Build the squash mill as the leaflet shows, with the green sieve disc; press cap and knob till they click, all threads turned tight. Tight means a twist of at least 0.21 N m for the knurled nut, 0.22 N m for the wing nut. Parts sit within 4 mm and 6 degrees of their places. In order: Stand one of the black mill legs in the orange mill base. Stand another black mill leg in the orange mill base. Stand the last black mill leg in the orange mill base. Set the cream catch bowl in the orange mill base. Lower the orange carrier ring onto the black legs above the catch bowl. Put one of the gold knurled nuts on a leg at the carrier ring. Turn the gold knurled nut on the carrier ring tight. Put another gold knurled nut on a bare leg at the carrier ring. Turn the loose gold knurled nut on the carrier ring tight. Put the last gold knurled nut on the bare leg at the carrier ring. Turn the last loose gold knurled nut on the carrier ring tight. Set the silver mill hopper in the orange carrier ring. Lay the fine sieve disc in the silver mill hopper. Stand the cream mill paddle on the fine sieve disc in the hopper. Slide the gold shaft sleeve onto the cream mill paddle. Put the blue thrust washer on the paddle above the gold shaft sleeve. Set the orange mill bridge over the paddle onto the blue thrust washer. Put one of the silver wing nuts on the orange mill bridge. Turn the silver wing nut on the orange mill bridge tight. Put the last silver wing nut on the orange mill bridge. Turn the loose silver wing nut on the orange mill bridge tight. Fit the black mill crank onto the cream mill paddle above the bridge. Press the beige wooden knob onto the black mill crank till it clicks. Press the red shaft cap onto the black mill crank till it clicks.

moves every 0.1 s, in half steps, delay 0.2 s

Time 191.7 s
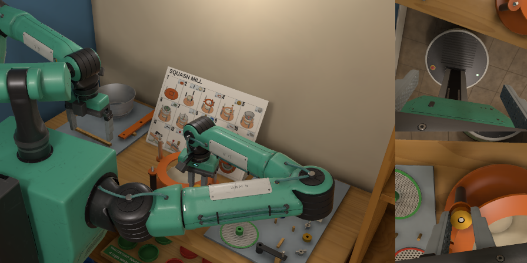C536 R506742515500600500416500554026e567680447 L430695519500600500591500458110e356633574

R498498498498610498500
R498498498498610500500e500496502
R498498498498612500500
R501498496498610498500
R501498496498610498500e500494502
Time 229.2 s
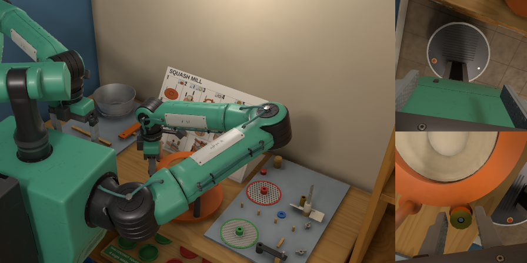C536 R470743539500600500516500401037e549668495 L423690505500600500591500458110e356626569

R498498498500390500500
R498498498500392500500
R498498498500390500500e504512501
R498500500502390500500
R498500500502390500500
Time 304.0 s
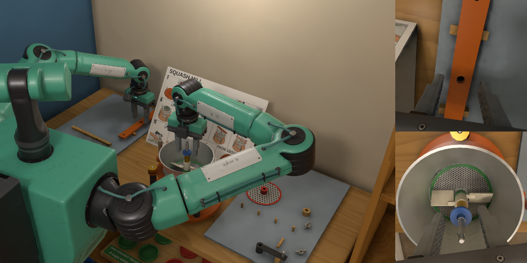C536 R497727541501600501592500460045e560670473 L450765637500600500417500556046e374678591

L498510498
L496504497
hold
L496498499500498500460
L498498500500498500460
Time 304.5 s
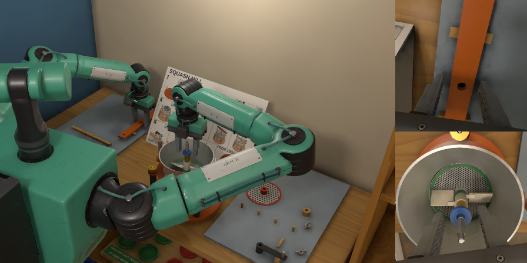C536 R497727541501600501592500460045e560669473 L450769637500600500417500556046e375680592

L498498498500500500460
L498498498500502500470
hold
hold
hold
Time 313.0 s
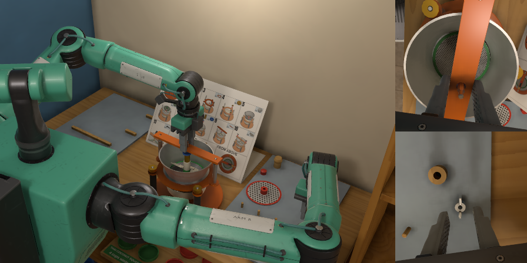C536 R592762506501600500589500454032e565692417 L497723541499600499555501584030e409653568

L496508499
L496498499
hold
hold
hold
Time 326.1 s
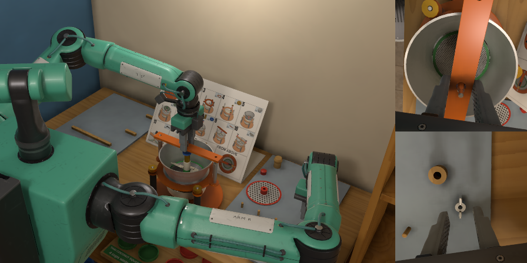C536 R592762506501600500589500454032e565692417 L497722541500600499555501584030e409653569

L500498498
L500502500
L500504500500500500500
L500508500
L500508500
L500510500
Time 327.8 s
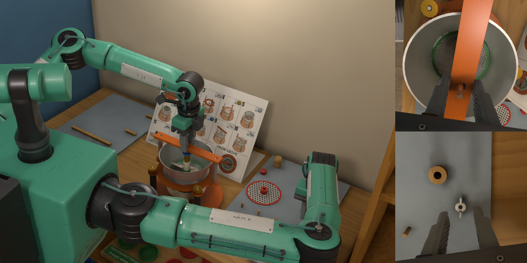C536 R592762506501600500589500454032e565692417 L497723541499600499555501584030e409654569

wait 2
L500496498
L498500498
L497502495500500498500
L497506495
L496496499500500500500
L498494498500500500500
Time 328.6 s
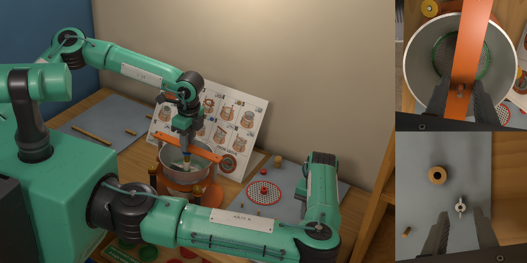C536 R592762506501600500589500454032e565692417 L497723541499600500555501584030e409653569

hold
hold
hold
hold
L497494495498500498500
L497492495
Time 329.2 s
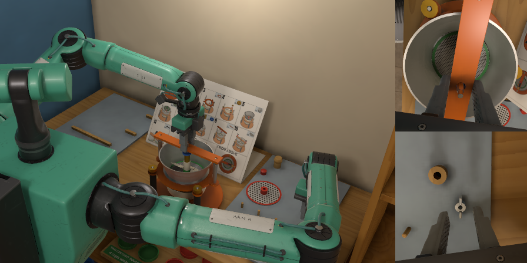C536 R592762506501600500589500454032e565692417 L497723541499600500555501584030e409653568

L499490496
L499490496
hold
hold
hold
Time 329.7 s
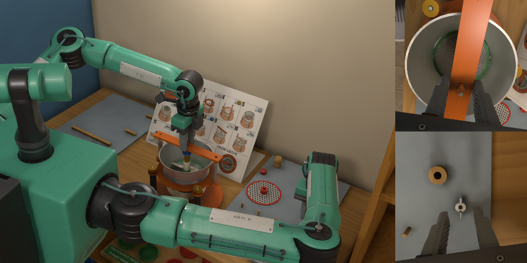C536 R592762506501600500589500454032e565692417 L497721541500600499555501584030e409653569

L498496498
L498500500
L498504500
L496506501
L496506501498500498500
L496508501
L496508499
L496510497
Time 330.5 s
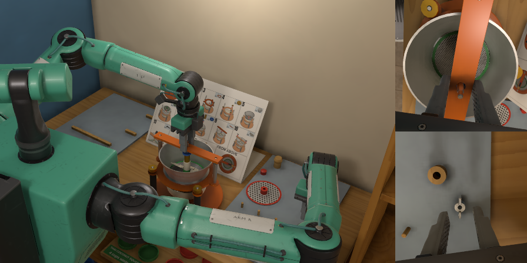C536 R592762505501600500589500454032e565692417 L497723541500600499555501584030e408654570

L496510497
L496498499500500500500
hold
L498498500500500500500
hold
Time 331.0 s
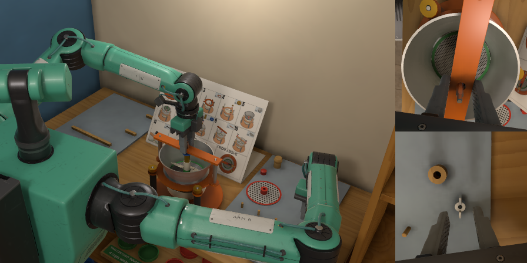C536 R592762506501600500589500454032e565692417 L496724541500600499555501584030e408654569

hold
hold
L496494497
L496492497
L498490500
L498490500
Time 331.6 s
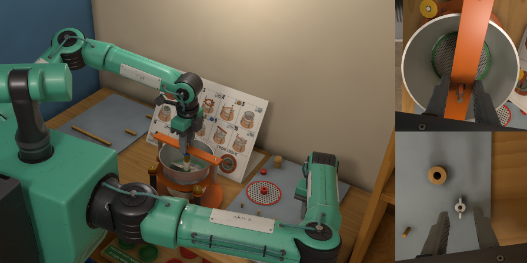C536 R592762506501600500589500454032e565692417 L496724541500600499555501584030e408654569

hold
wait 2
L494498497
L493500497
L493502497
L496506499500498502500
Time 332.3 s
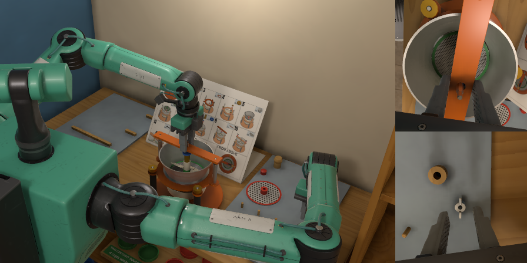C536 R592762506501600500589500454032e565692417 L496723541500600499555501584030e408654569

L496508499500500502500
L496508499
L496496499
hold
hold
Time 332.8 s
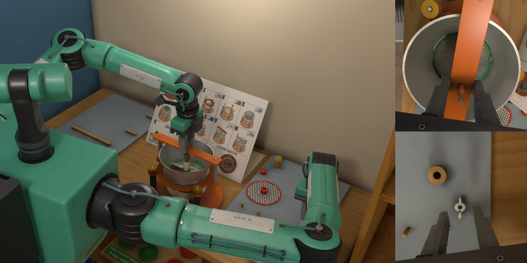C536 R592762505501600500589500454032e565692417 L496724541499600499555501584030e408654569

hold
hold
hold
L496496497
L498496498
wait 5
L498498500
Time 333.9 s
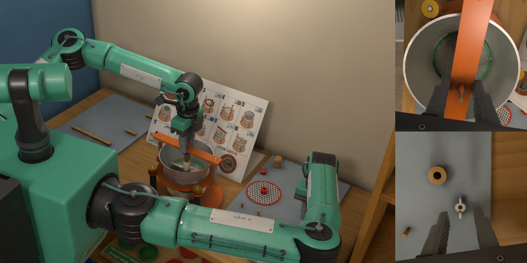C536 R592762506501600500589500454032e565692417 L496724541499600499555501584030e408654569

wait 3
L496498499
L496502499
L496504499
L498506498
L498504498
L496504499
L496504499
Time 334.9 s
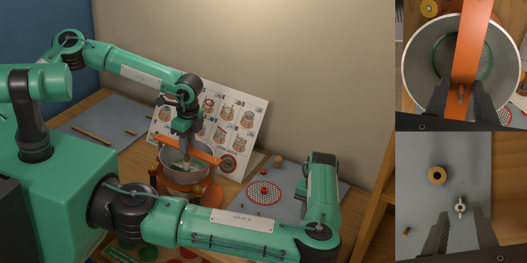C536 R592762506501600500589500454032e565692417 L496725541499600499555501584030e409655570

L496504499
L496504499
hold
L496498499
hold
hold
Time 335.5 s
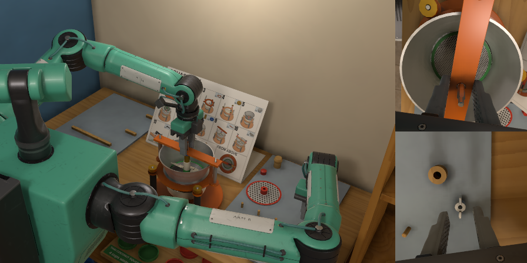C536 R592762506501600500589500454032e565692417 L497726541500600499555501584030e409655570

hold
hold
hold
L496498499502500500517
hold
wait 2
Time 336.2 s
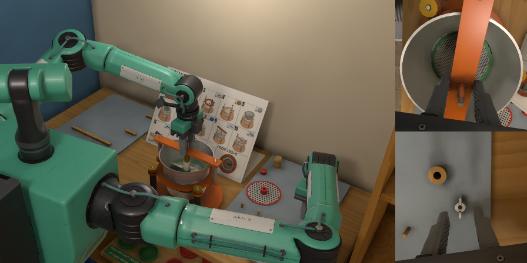C536 R592762506501600500589500454032e565692417 L496726541500600499555501584040e409655570

R496506499
R496520501
R496530501
R498528500
R498522498
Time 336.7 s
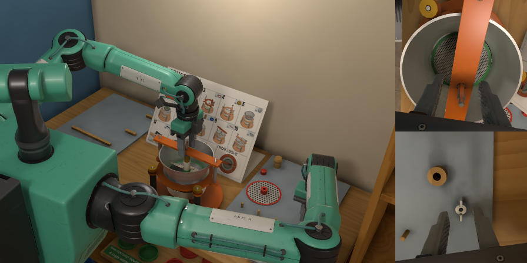C536 R592765506501600500589500454032e565693418 L496726541500600499555501584047e409655570

R498516500
R496510499
hold
hold
R498498498500500500468
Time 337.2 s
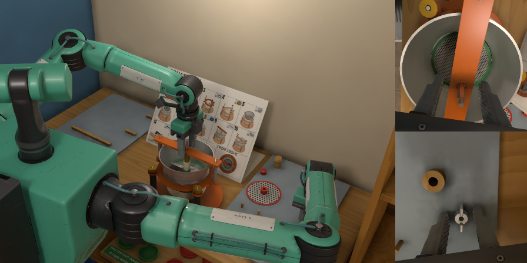C536 R592770506500600500589500454032e566693419 L496726541500600499555501584047e409655570

hold
hold
hold
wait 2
R494476501 L496476501
R485454503 L491454506
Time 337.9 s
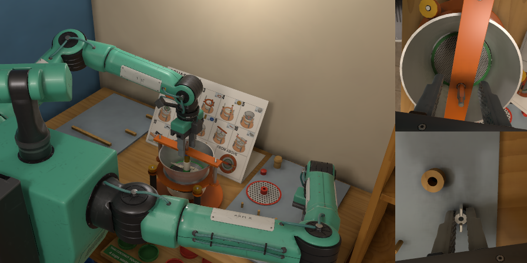C536 R592770506500600500589500454014e566694419 L496726541500600499555501584047e409655570

R462434509500496500500 L479438524
R438424515500490500500 L463436544
R422422522500486500500 L448444567
R416424524500486500500 L437456582
R414426524500486500500 L434466589
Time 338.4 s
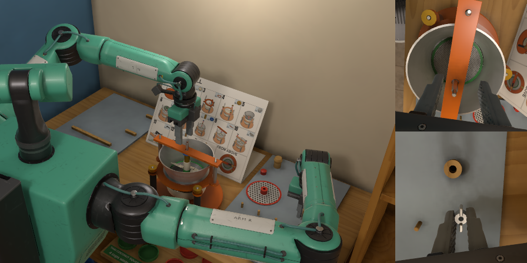C536 R584757508501600500591500458014e565692417 L492713547500600499555501584047e400650573

R414428522500486502500 L433470591
R415428520500486502500e504478529 L433470591e434496524
R412426522500486500500 L432472591
R414426522500486500500 L432472589502500500500
R414428522498486500500 L432474591
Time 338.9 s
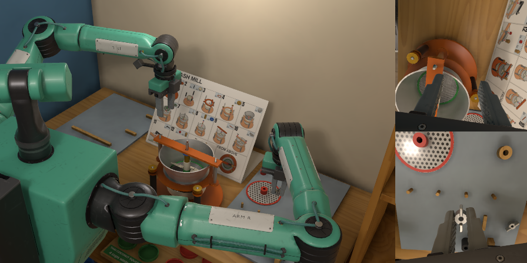C536 R562738514501600501595499470014e566688422 L476705571500600499555501584047e381649580

R416428522498486502500 L433472591
R414428522500486502500 L433472591
R412428522500486500500 L432474589e454502507
R414428522500486500500e498458561 L434474587
R417428521500486500500e494452564 L439476582502500500500
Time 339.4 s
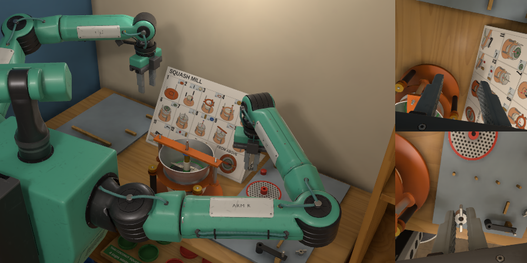C536 R543721520501600500598499481014e567683432 L461699593500600500555500584047e368650584

R423436520500488500500 L448484567
R436454516500490500500 L463498546
R449472512500492502500 L479510526
R468498506500494502500 L492510509
R484516501 L498504500
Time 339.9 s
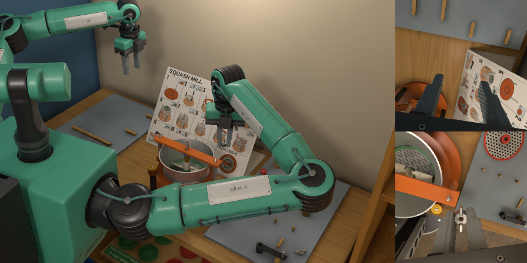C536 R522705526502600500600499493014e566671448 L447696613500600500555500584047e358651585

R494516499
hold
L496498499
L496498499
R498502500
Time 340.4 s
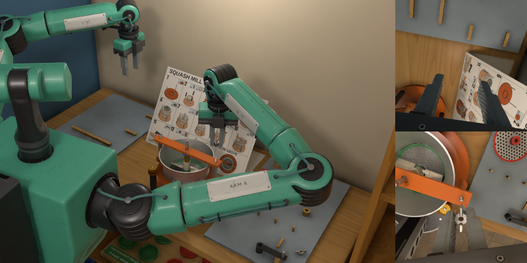C536 R519707527501600500600499495014e566672450 L446697613500600500555500584047e358652586

R498516498
R499532496
R499540496502500500500
R498540498
R498536498
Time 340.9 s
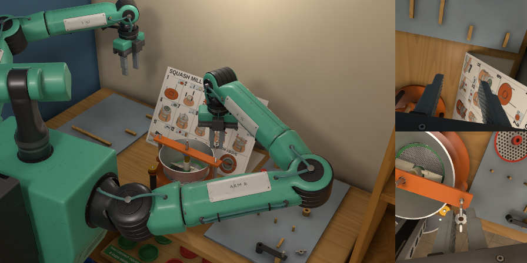C536 R519712527501600500600499495014e566675449 L446697613500600500555500584047e358652586

R498528498
R496518499
R496512499
R496508499
R498508498
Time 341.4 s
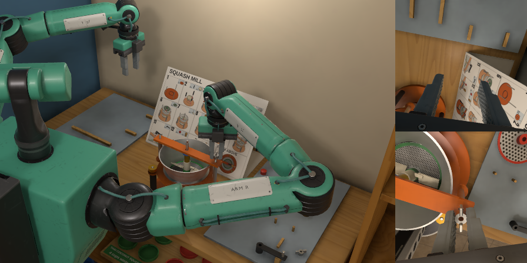C536 R519719527500600501600500495014e567677448 L446697613500600500555500584047e358652586

R498510498
R498510498e500498500
R498506500
hold
hold
